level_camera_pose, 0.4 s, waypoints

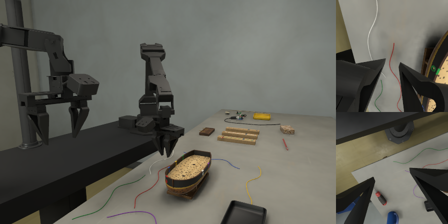R -243 152 514, -1 100 -2, 55 2 84, 66. L -13 298 788, -1 100 0, 74 0 -67, 26. Camera 355, 0 19 98, 100 1 0
R439538378499600498555502584066 L497574447499600500574500433026

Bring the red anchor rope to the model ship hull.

L497577447500600500574500432020
